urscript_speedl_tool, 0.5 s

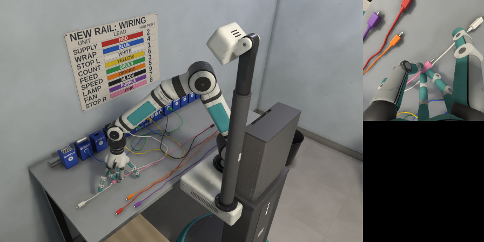R -286 914 862, -10 99 -11, -60 3 80, 9, tips 0 -13 147, 92 -30 144, 7 9 147, -7 9 146, -91 -29 144. Base. Camera 969, 0 57 82, 100 -1 0

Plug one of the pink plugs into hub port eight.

speedl(in_tool([-0.132, 0.077, -0.081, -0.16, -0.01, 0.53]), a=5)
rq_move(255)
set_thumb([0.000, 0.000, 0.000])
set_index([0.000, 0.000, 0.000])
set_middle([0.000, 0.000, 0.000])
set_ring([0.000, 0.000, 0.000])
set_little([0.000, 0.000, 0.000])
set_base([0.000, 0.000, 0.000])
